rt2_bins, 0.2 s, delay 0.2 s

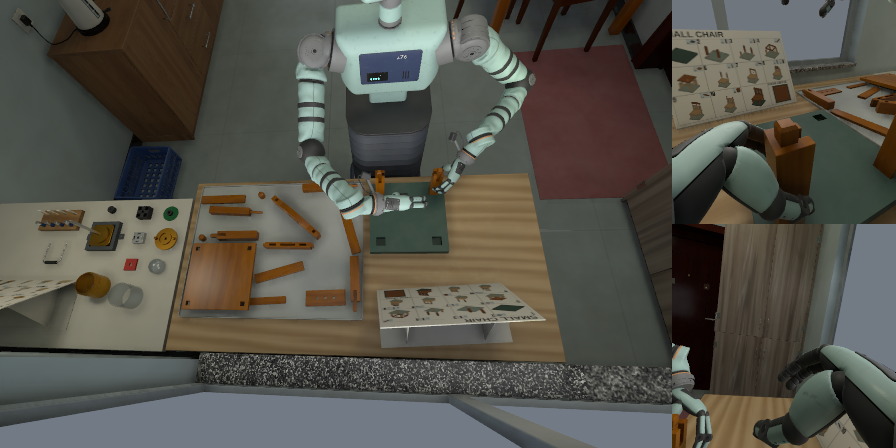R 488 63 1066, -47 57 -67, 44 81 39, 48, tips 13 9 104, 17 69 105, 3 69 105. L 342 159 891, -5 -69 -72, -100 6 1, 47, tips 13 -9 104, 17 -69 105, 4 -69 105. Base. Camera 945 -48 2007, -37 -12 -92, -2 99 -12

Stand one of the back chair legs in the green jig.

0 128 128 128 128 128 128 104 128 128 128 128 128 128 128 128 128 129 143 128 128 128 128 108 128 128 128 128 128 128 128 128 128 128 128 128
